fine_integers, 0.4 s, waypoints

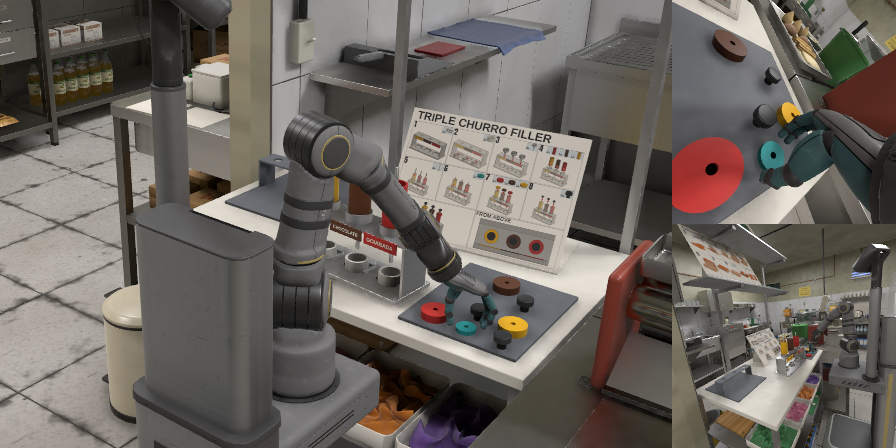R 383 -152 30, 0 0 -100, 57 -82 0, 49, tips 12 8 105, 20 70 105, 6 70 106. Base. Camera -981 -808 890, 74 53 -41, 59 -81 3
38290,-15195,2976,-29972,-9382,-3,4897,1244,844,10462,1982,6998,10547,563,7003,10561,0,0,0

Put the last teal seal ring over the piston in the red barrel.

38245,-15152,1967,-29969,-9367,-18,4768,1250,1034,10462,1979,6926,10548,561,6859,10559,0,-15,0
